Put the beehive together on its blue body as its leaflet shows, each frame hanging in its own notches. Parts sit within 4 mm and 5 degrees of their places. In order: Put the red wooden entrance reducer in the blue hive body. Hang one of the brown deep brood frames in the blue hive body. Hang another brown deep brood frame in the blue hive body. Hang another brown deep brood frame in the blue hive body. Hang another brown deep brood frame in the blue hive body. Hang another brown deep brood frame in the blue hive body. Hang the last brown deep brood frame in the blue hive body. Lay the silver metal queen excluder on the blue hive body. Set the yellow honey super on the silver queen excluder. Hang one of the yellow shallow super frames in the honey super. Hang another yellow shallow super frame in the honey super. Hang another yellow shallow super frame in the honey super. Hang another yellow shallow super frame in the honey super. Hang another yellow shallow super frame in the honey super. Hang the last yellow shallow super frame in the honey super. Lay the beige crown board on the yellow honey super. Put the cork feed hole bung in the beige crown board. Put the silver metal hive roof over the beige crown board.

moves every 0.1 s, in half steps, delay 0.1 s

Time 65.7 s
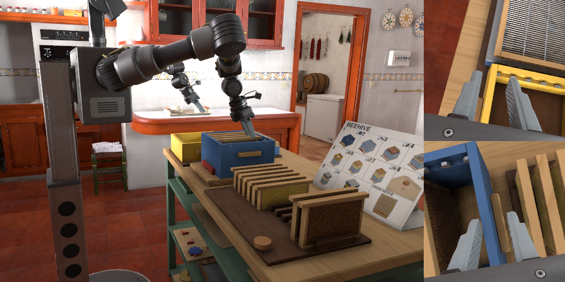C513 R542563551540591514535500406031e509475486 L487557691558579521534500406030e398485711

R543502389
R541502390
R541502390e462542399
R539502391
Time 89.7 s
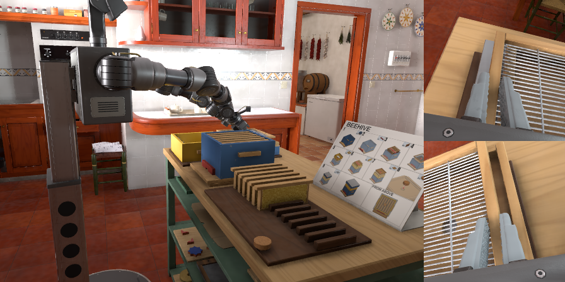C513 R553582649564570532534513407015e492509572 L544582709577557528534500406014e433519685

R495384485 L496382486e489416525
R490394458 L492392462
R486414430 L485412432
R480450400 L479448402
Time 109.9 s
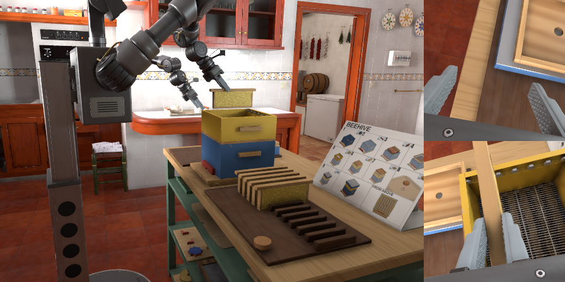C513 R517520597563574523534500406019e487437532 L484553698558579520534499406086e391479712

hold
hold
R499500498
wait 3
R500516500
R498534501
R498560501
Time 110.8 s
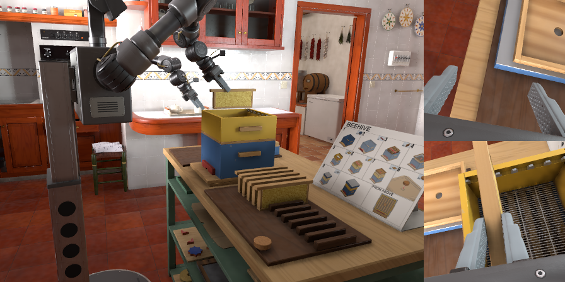C513 R517521597563574523534500406019e488437532 L484553698558579520534498406086e391479712

R500576500
R500580500
R500572500
R500554500e513532525
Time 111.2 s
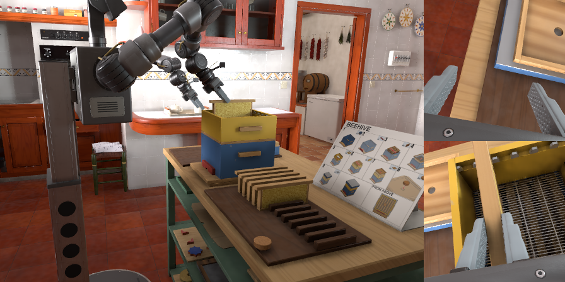C513 R517535597563574522534500406019e492445538 L484553698558579520534498406086e391479712

R499540498e509524520
R497530499e506518515
R497526499500500500515e506518513
R499518498500500500506
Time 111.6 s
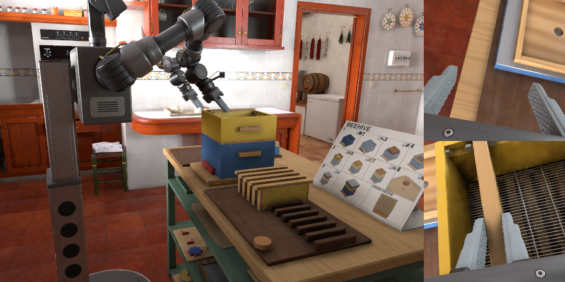C513 R517544597563574523534500406019e495451543 L484553698558579520534498406086e391479712

hold
hold
hold
R500498500
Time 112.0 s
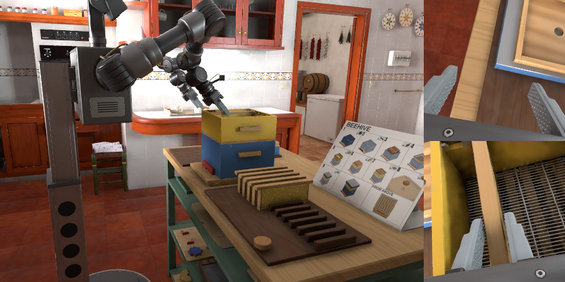C513 R517546597563574523534500406025e495452543 L484553698558579520534499406086e391479712

hold
hold
hold
hold
R499480498
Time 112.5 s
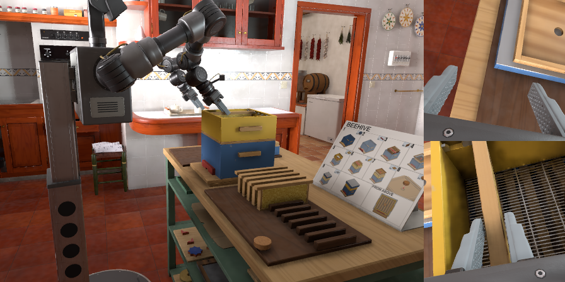C513 R517546597563574523534500406025e495452543 L484553698558579520534498406086e391479712

R500462496500500500506
R511446475499500503500
R524448450499500507500
R539464421496500511500
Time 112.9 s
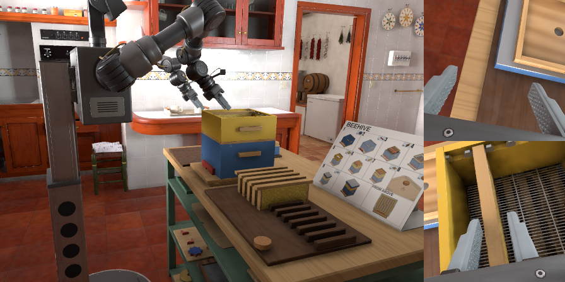C513 R518539594562575522534500406031e494448539 L483553698558579520534498406086e391479712

R549488404495500513500e527498374
R553502393494500516500e527510368
R552502396496500515500e520518367
R550502397496500515500e512524370
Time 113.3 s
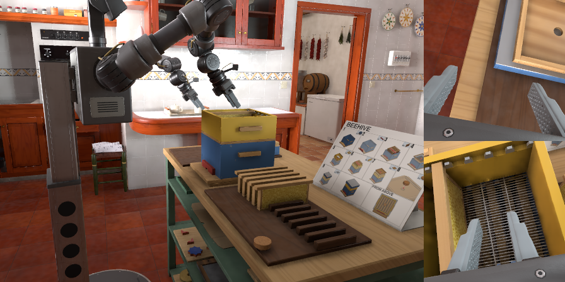C513 R529536573554582520534500406031e500448508 L484553698558579520534499406086e391479712

R549502399495500513500e510540375
R550502397495500513500e508550380
R549510397495500513500
R548526400495500513500
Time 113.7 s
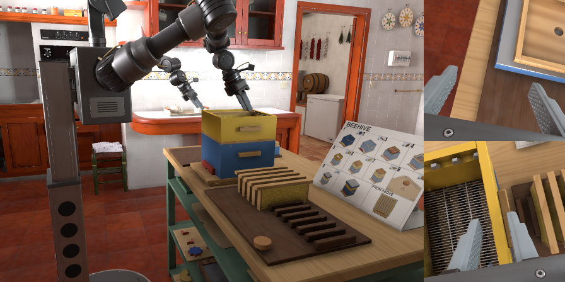C513 R537536556547586517534500406031e501454490 L483553698558579520534498406086e391479712

R544544406495500513500
R535568426e506568440
R527588442498502505500e513576455
R516604458e516578473
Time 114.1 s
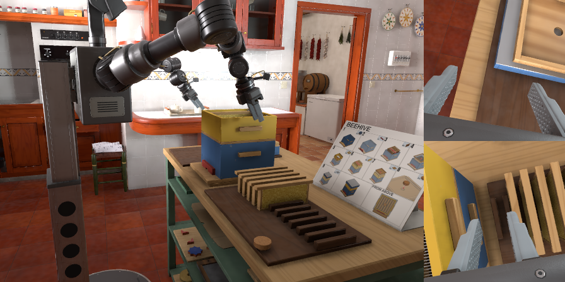C513 R545546539540590515535500406031e501465473 L483553698558579520534499406086e391479712

R513608470e516582477
R507610477e514582483
R506608480e511574486
R503600483e508558494
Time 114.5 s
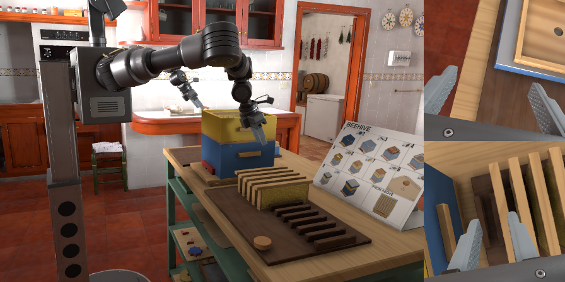C513 R548568533540591514534500406031e505481469 L484553698558579520534498406086e391479712

R501584488
R499562494
R501538497
R500520500
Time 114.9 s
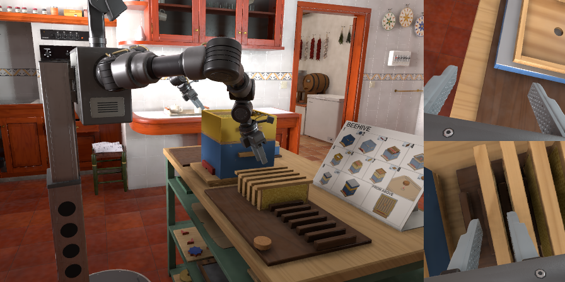C513 R548583531540591514534500406031e506491468 L484553698558579520534499406086e391479712

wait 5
R498500501
hold
hold
hold
R501514502498498501500
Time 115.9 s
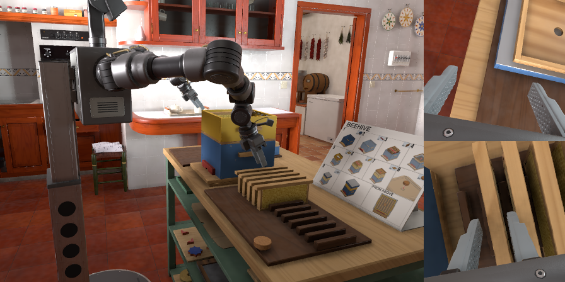C513 R548585531540591515534500406031e506492468 L484553698558579520534499406086e391479712

R501528502
R498534501
R498528501
R500516500
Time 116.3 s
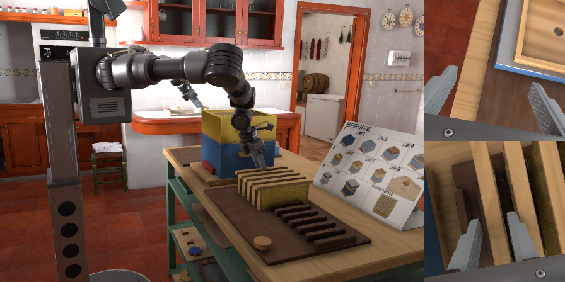C513 R548590531539591514535500406031e507495470 L484553698558579520534499406086e391479712

R500506500
hold
R498500501500500500469
hold
hold
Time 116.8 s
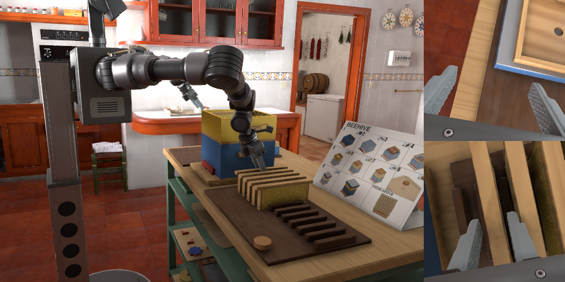C513 R548591531539591514534500406031e507496470 L484553698558579520534498406086e391479712

hold
hold
hold
hold
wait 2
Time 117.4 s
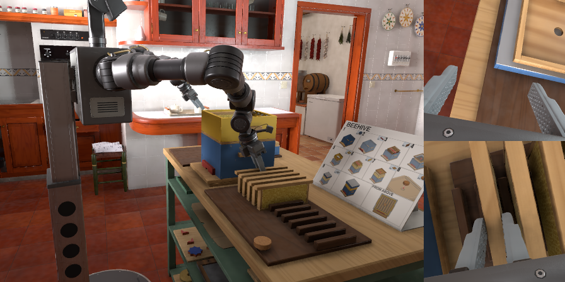C513 R548591531539591514534500406019e507496470 L484553698558579520534499406086e391479712

hold
R500496500
R500480500
R500458500
R500426500
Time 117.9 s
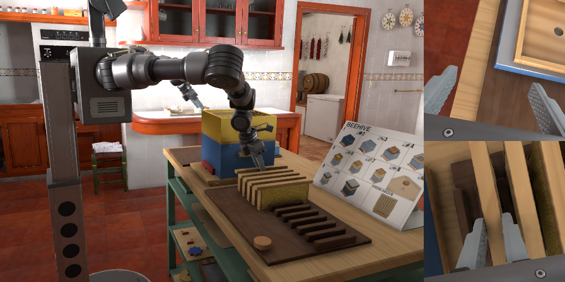C513 R548588531539591514534500406019e507494469 L484553698558579520534499406086e391479712

R498400501
R498384505
R496384511
R496384515
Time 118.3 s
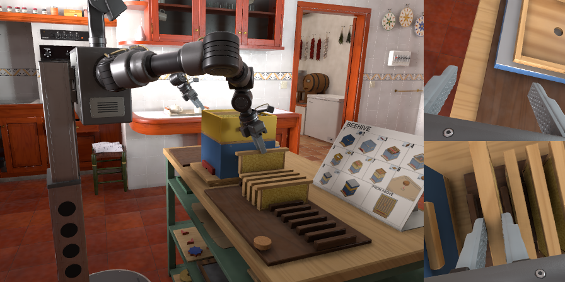C513 R548567532540591515535500406019e504484467 L484553698558579520534499406086e391479712

R495382518
R495382518e488434512
R493384518e486428517
R494382520e478416520
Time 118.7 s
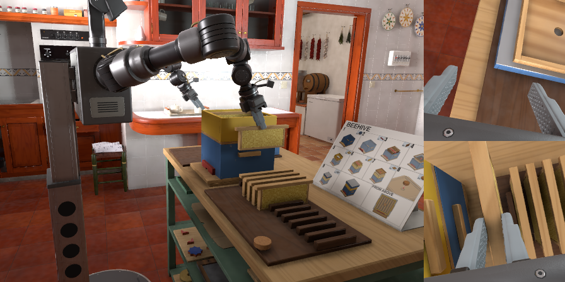C513 R547548535539591514535500406019e503475468 L484553698558579520534499406086e391479712

R492382521e474414525
R489392533e472410536
R481404552e478418549
R472434576e491436569
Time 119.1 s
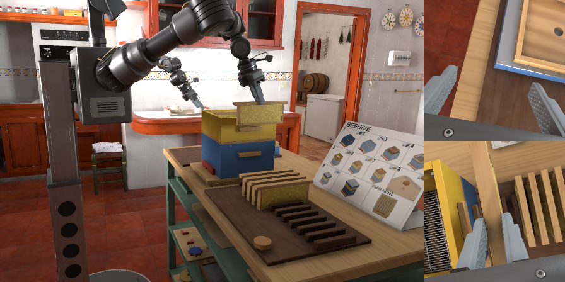C513 R544523542539591514535500406019e497455475 L484553698558579520534499406086e391479712

R463462595e500452583
R460488607e497452597
R460498612e495456603
R457502611e497468606
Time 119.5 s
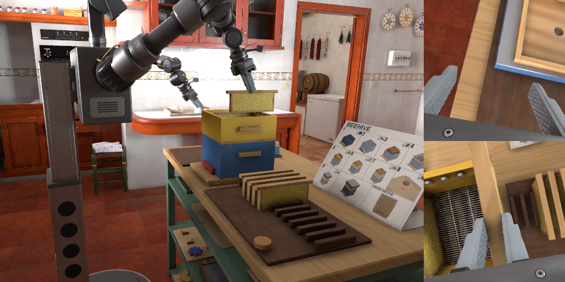C513 R537519561539591514534499406019e496445493 L484553698558579520534499406086e391479712

R457502611e499480606
R459504610e497488606
R460504607e491490607
R458502608
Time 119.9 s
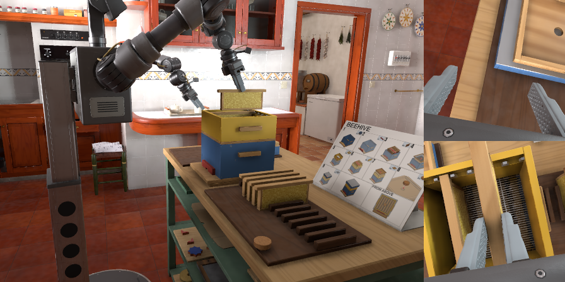C513 R529520583539591514534499406019e496442515 L484553698558579520534499406086e391479712

R457502606
R462502596
R468502582
R478500560
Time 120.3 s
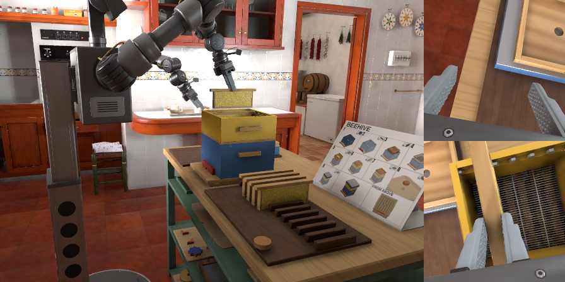C513 R522520601539591514534499406019e493442530 L484553698558579520534498406086e391479712

R485500540
R493500518
hold
R500498500
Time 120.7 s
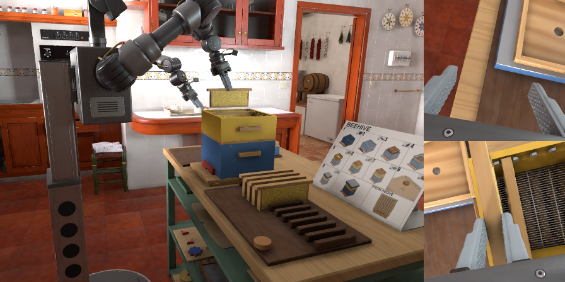C513 R520520608539591514534500406019e490443539 L484553698558579520534498406086e391479712

hold
hold
R499514498
R499534498
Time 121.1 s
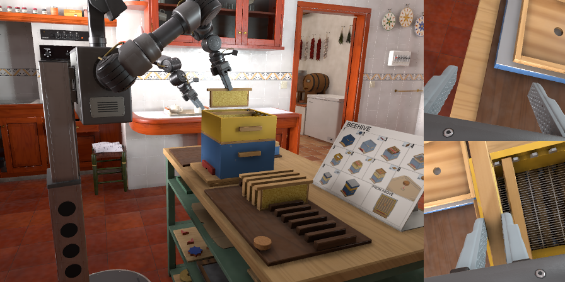C513 R520521608539591514535500406019e491443539 L484553698558579520534498406086e391479712

R501560497
R502576499502500499500e521536513
R502582499
R500570500
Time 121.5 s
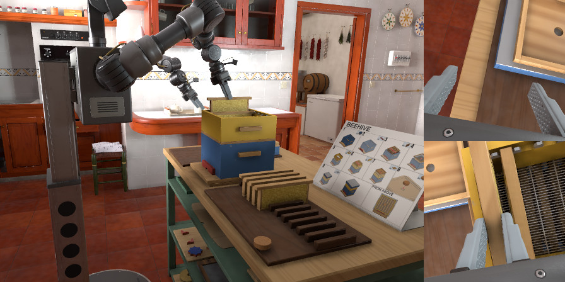C513 R520534608540591515534500406019e495450541 L484553698558579520534499406086e391479712

R497554499
R497542499
R497534499
R500526500500500500515
